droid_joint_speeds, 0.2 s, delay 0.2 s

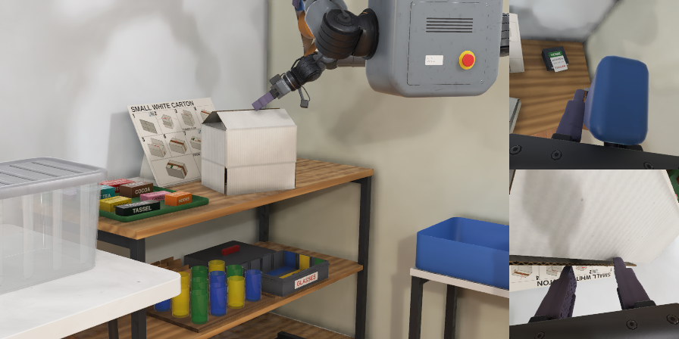R joints 75 -6 -77 53 -38 -8 71, 635 257 277, 36 72 -59, -89 45 1, 49. L joints 131 7 -117 51 -58 23 -18, 740 74 618, 66 -19 -72, 15 -91 38, 26. Torso joints 559. Base. Camera -1839 1104 551, 93 -31 -19, -32 -95 1

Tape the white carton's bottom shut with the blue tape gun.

[-0.14, 0.03, -0.01, 0.19, 0.22, -0.38, 0.13, 0.52, 0.00, 0.00, 0.00, 0.01, 0.00, 0.00, 0.00, 1.00, 0.000, 0.000, 0.000, 0.00]
